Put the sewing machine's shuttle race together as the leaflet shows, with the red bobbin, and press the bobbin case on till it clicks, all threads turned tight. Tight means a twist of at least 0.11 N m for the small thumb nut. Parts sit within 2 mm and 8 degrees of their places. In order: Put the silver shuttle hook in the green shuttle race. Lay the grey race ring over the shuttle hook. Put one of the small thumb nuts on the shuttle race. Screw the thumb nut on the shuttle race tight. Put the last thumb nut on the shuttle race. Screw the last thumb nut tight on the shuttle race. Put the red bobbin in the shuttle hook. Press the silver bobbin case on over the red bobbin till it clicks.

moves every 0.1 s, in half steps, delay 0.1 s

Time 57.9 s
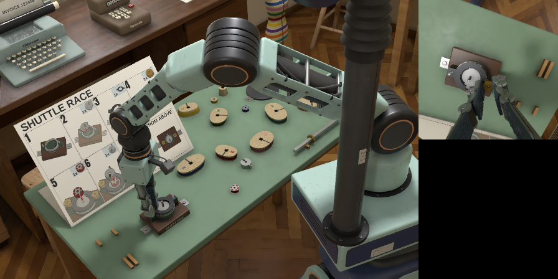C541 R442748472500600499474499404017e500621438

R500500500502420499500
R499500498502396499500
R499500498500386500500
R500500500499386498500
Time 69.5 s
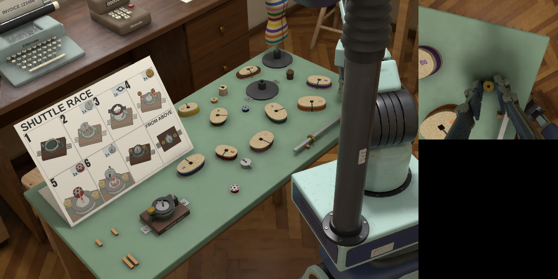C541 R586759587500600500593500464019e566627529

hold
hold
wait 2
R500490500
R499476498
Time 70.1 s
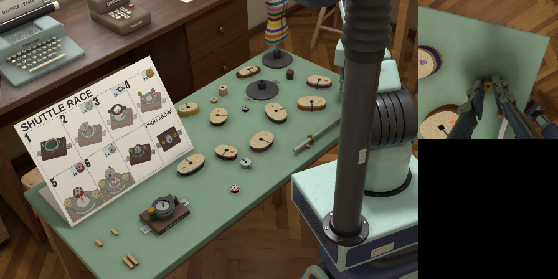C541 R586759587500600500593500465018e566627529

R495460495500492500500
R489450491500478500500
R474442482500456500500
R461438472498434501500
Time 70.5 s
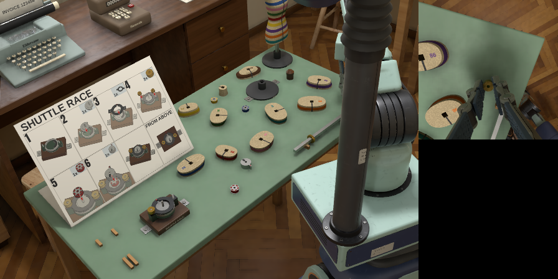C541 R585752586500600500596501472018e566621525

R445440459498418499500
R436446451499410498500
R426456444500406500500
R418464438498406501500
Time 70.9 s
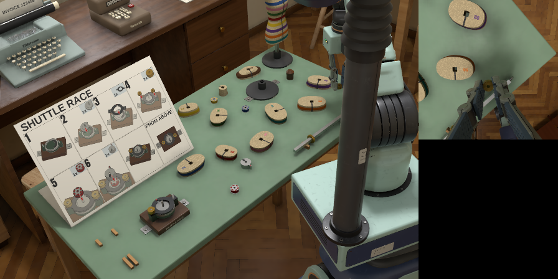C541 R576740579500600500598500520018e565609514

R410474432498406501500
R402480426498406501500
R397486423498408501500
R398490425498412501500
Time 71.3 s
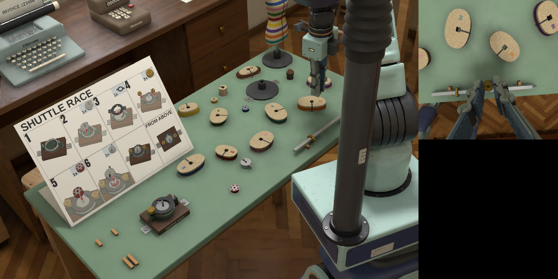C541 R555733563500600501554499584018e563599502

R397494423498414501500
R397496421498416501500
R399498422498418501500
R397498423498418501500
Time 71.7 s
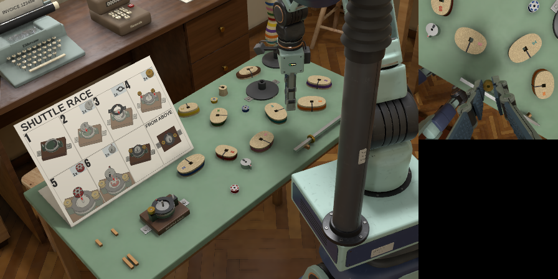C541 R534731546500600500491500600018e559595494

R397500421498418501500
R397500421499420502500
R399502422499422502500
R400504424499422502500
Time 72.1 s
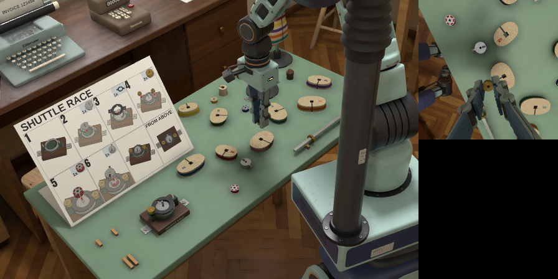C541 R514731531501600500441500581018e554594490

R397504423500422500500e456512498
R397504423500422500500e452514499
R397504421499420502500
R399506422499422502500
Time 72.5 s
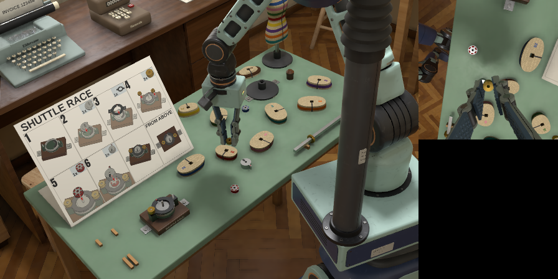C541 R493731514501600500406500534018e544597489

R400508424499422502500
R400510426500424500500
R411514434500432500500
R423518441499442502500
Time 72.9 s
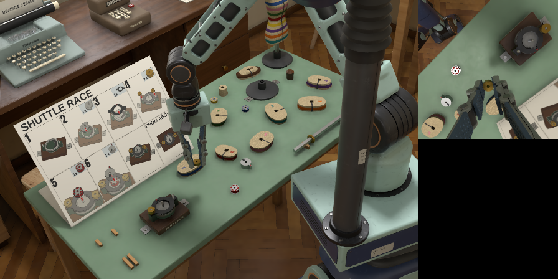C541 R468733495501600500405501468018e532603492

R441524454499456502500
R458528468499468502500
R477530484501482502500
R492526494501492502500
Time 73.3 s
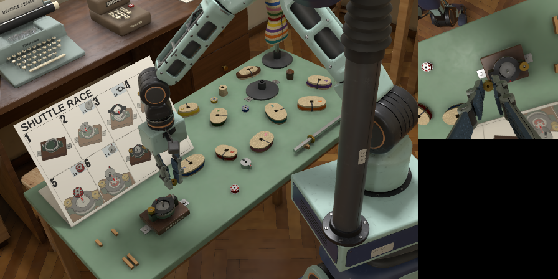C541 R455738484501600500422500437018e521611494

R499520498
R500516500
R501510502
hold
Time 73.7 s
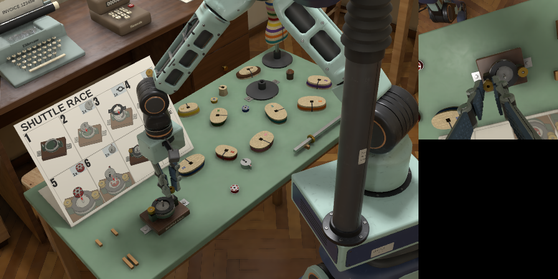C541 R454743483500600500425500434018e518614494

hold
hold
R500502500
R500506500
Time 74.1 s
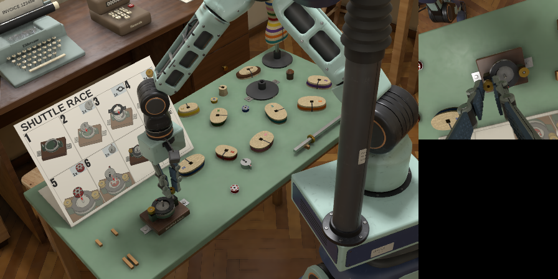C541 R454743483500600500425500434018e518614494

R500510500
R500510500
R502510499
R500510500
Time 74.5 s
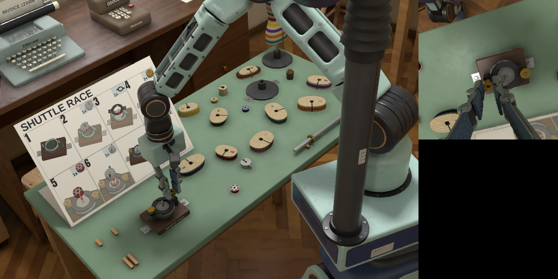C541 R454745483500600500425500434018e518615495

R500510500
R500508500
hold
hold
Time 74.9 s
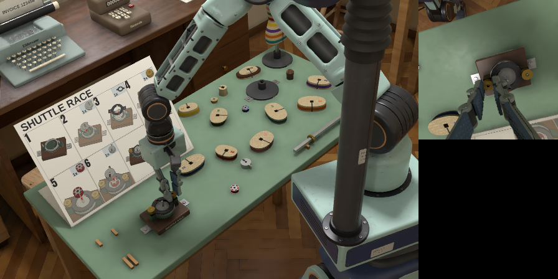C541 R454747483500600500425500434017e517616495

R499500498500538500500
R500500500500576500500
R500500500500600500500
R500500500500612500500
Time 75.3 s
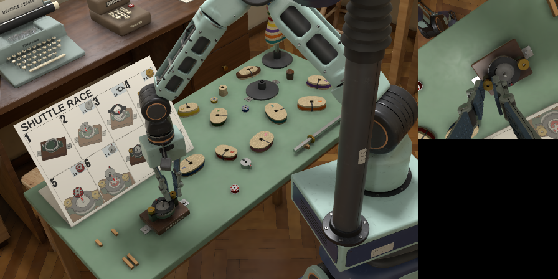C541 R454747483500600500406499466017e516615492

R500500500500618500500
R500500500500620500500e486486450
R500500500502620499500
R498500501502618499500
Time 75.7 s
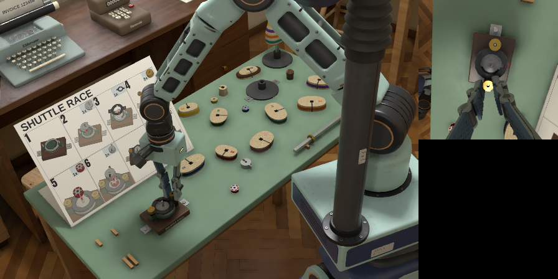C541 R454747483499600499409500541017e514612483

R498500501502618499500
R498500501502618501500
R499500502502618501500
R499500502501618502500
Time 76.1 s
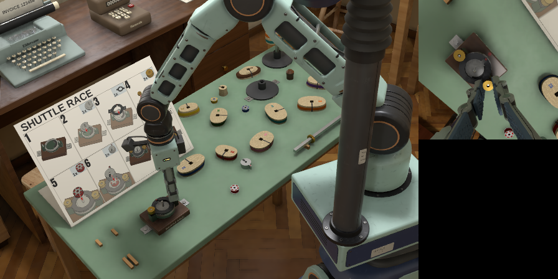C541 R454747483500600501485499599017e511611473

R499500502501620502500
R501500502502618501500
R501500502502620499500
R501500502500618500500
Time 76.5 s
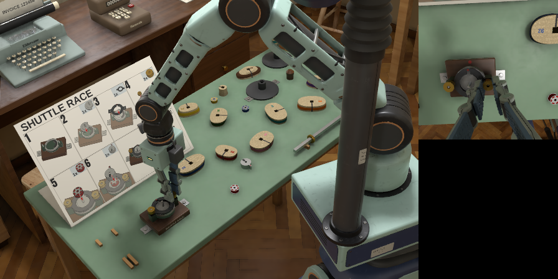C541 R454747483500600500568499574017e508611465

R501500502501616502500
R501500502502618501500
R501500502502620499500e486512452
R501500502500620500500
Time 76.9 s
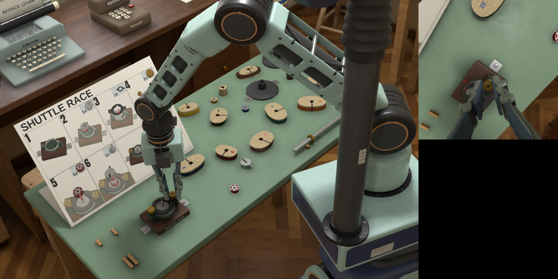C541 R454747483501600500600499494017e506612457

R502500501502618499500
R502500501502620499500
R502500501502618499500
R502500501500620500500
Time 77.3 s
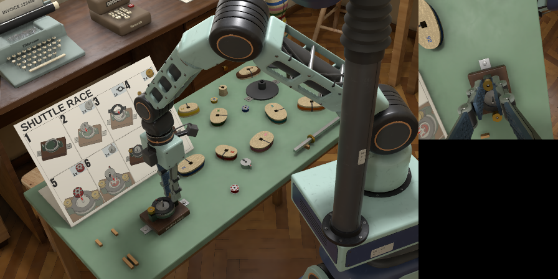C541 R454748483500600499558499419017e504615448

R502500501500620500500e487522454
R502500501502618499500
R502500499502606499500
R500500500500586500500
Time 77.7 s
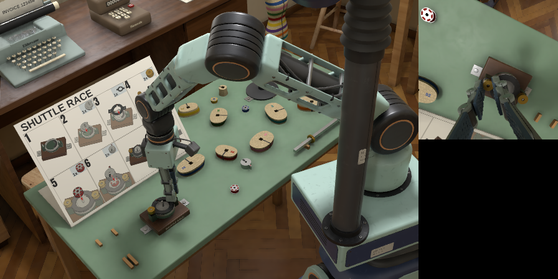C541 R454748483500600499475499403017e501619439

R500500500500552500500
hold
hold
R500500500500500500500
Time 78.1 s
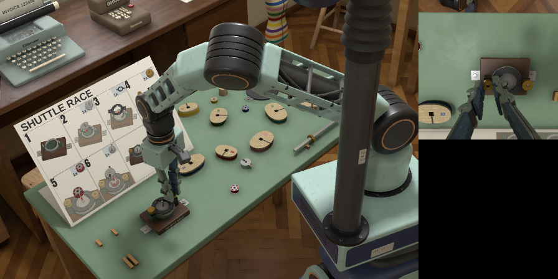C541 R454748483500600499446499416017e500621435

R500500500500496500510
R500500500500466500500
R500502500500430500500
R502502499500404500500
R502500499500388500500
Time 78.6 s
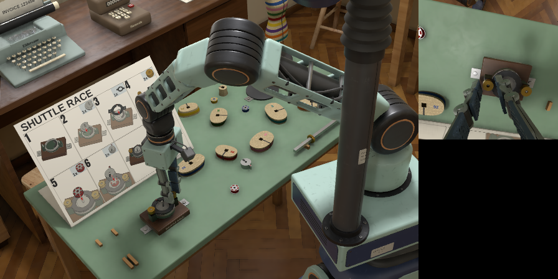C541 R454748483500600499469499405027e501620437

R500498500500382500500
R500498500500382500500
R500500500500380500500
R501500502500380500500e509488533
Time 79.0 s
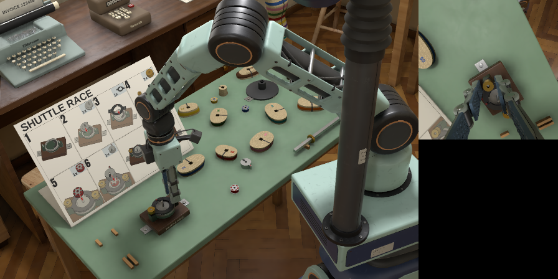C541 R455748483500600499551499414027e503615446

R500500500499382498500
R500500500502382499500
R500500500500382500500
R502500499499382498500
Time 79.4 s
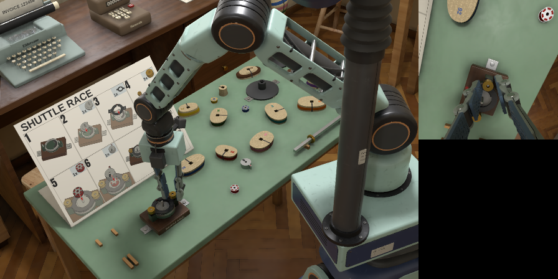C541 R454748483501600500597499475027e505613454

R498498501500382500500
R498500501500380500500
R501500502499382498500
R500500500499382498500
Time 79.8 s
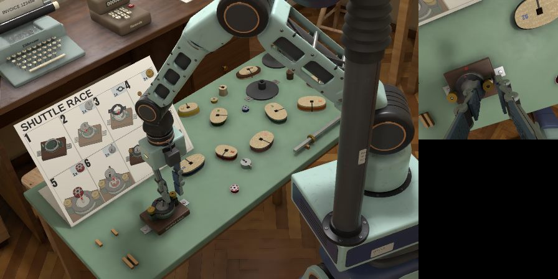C541 R454748483500600501573499568027e508611463

R500500500500382500500
R500500500500380500500
R500500500500382500500
R500500500499382498500
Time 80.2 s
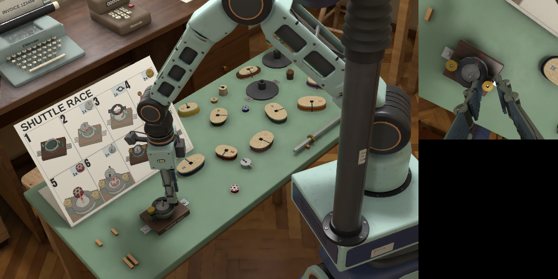C541 R454747483500600501493499600027e510611472

R500500500499380498500
R500500500498382499500
R500500500498382501500
R500500500500384500500e510508535
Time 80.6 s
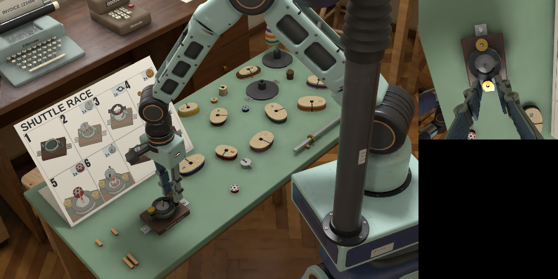C541 R454747483500600500418500557027e513612481

R499500498500394500500
R499500498500420500485
R500500500500486500500
R500500500500552500500
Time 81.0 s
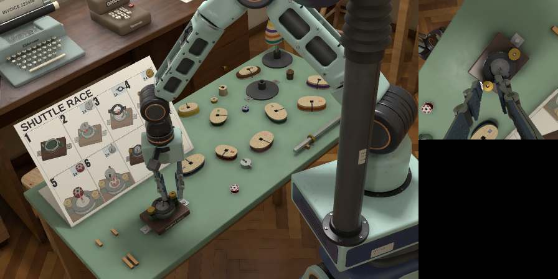C541 R454747483499600500401499485026e515614489

R500500500500594500500
R500500500500610500500
R500500500500616500500
R500500500500620500500
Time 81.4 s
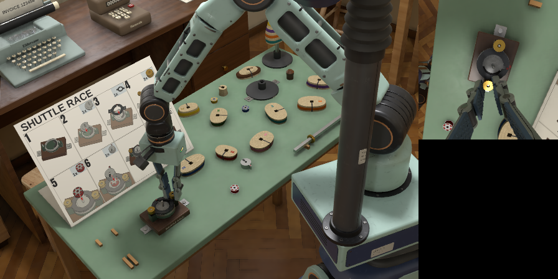C541 R454747483500600500409500542017e513612483

R500500500500618500500
R500500500502620499500
R501500502502618499500
R501500502501618502500e486498452
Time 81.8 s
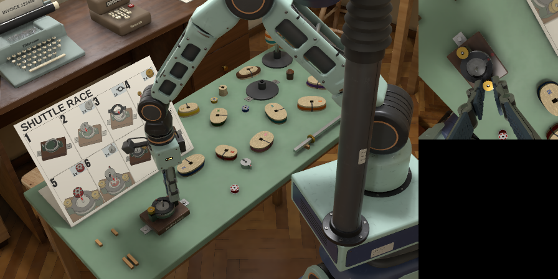C541 R454747483500600500476500597017e511611474

R501500502501620502500
R501500502502618499500
R501500502502618499500
R501500502502620499500
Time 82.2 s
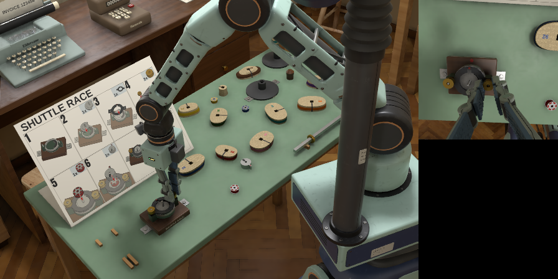C541 R454748483500600500560500580017e508611465

R501500502500618500500
R502500501500618500500
R502500501502618499500
R502500501502618499500
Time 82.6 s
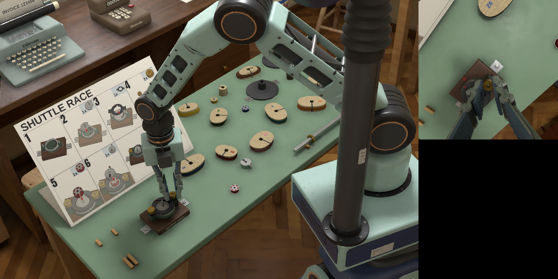C541 R454748483500600499599500515017e506612456

R502500501502618499500
R502500501500620500500
R502500501500620500500
R502500499500620500500e488522451
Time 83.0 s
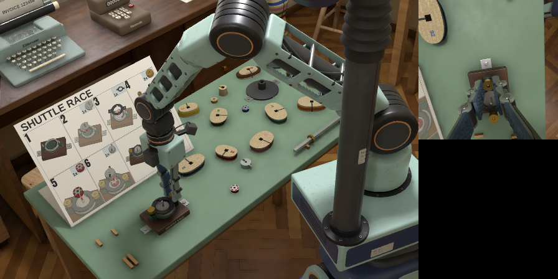C541 R454748483500600499574499433017e504615448

R502500499501618498500
R500500500501616498500
R500500500500604500500
R500500500500584500500
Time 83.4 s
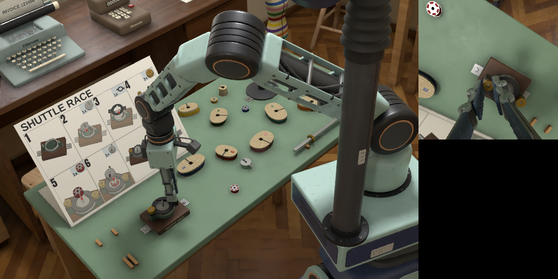C541 R454748483500600499494499400017e501619438

R500500500500550500500
hold
hold
hold
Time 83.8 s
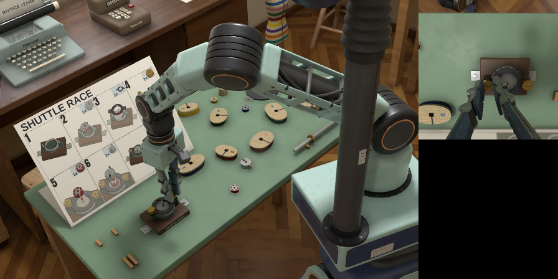C541 R454748483500600499445499416017e500622435

R500500500500464500510
R500500500500428500500
R502500499500402500500
R502500499500388500500
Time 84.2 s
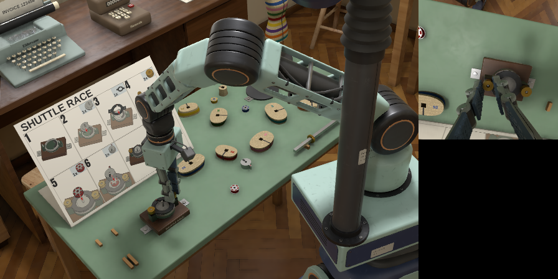C541 R454748483500600499469499405025e501620437

R500500500500382500500
R500498500500380500500
R501500502500380500500e509484533
R501500502500382500500
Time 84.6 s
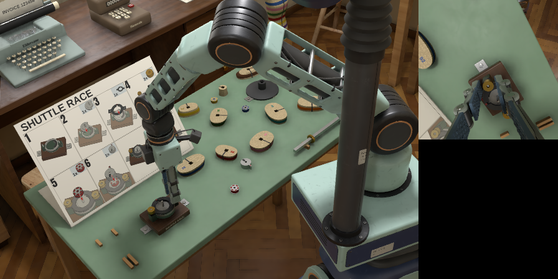C541 R455748483501600499552499414027e503615446

R500500500500382500500
R500498500500382500500
R500500500500380500500
R500500500499382498500
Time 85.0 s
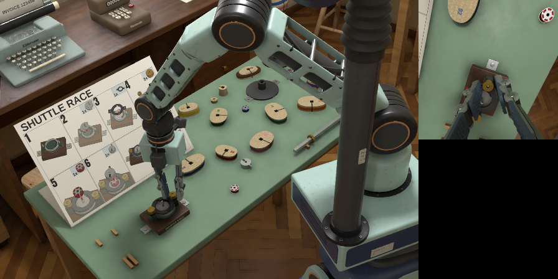C541 R455748483500600500597500476027e505613454

R500500500500382500500
R500500500500382500500
R500500500500382500500
R498500501500380500500
